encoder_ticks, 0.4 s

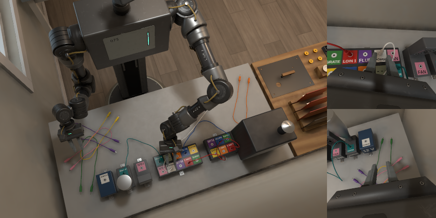R joints -3 1 13 138 60 -101 -69, 411 -380 162, 65 0 -76, 0 -100 0, 26. L joints 78 10 -121 90 -29 -51 140, 610 37 89, 68 -17 -71, -24 -97 0, 26. Torso joints 845. Base. Camera 779 -93 1489, -31 12 -94, 32 95 2
2016,2056,2192,3614,2735,904,1268,26,2932,2165,675,3069,1714,1471,3635,26,845,0,0,2048

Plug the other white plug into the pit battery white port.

2016,2056,2191,3613,2735,904,1269,26,2976,2201,764,3216,1505,1417,3777,26,845,0,0,2048
